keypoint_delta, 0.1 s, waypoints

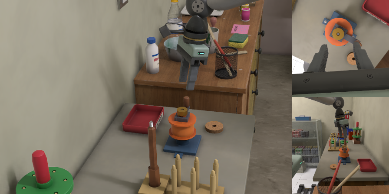R 86 550 1105, -17 98 -6, -29 1 96, 46. Camera 1518, -3 47 88, 100 5 0

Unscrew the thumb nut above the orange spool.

R469522483540505516537503515
